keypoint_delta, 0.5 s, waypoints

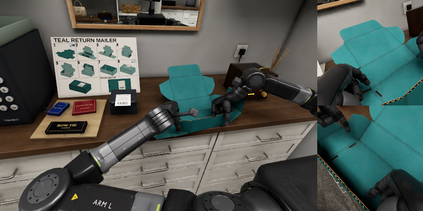R 292 457 553, -7 88 -47, -65 32 69, 34, tips 16 10 127, 16 73 129, 7 45 63, -10 43 56, -22 42 51. L 109 443 532, 40 86 32, 2 34 -94, 53, tips 15 1 124, 15 -92 125, 6 -43 75, -10 -40 66, -22 -39 60. Base. Camera 485, 3 58 82, 100 -6 0

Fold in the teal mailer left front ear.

R500508500505496495500501500t499502500i499508499m500499500r500500500l501500500 L523485560518487459506522457t501496500i501501501m500500499r499500500l500500500 B500500500
